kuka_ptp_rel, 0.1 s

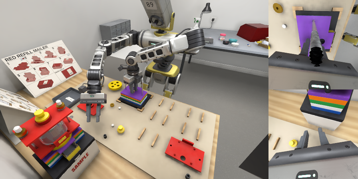R joints 92 10 -100 46 -87 40 7, 720 -33 932, 61 36 -71, 50 -86 0, 32. L joints 115 10 -117 93 -64 68 -29, 422 2 911, 0 0 -100, -98 20 0, 24. Torso joints 345. Base. Camera 930 336 1398, -66 -43 -62, -52 85 -3

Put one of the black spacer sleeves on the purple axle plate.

R: PTP_REL {A1 -0.02, A2 -0.03, A3 0.02, A4 -0.06, A5 0.03, A6 0.01, A7 -0.05}
L: PTP_REL {A1 1.16, A2 0.37, A3 1.17, A4 -0.39, A5 1.11, A6 1.75, A7 -0.51}
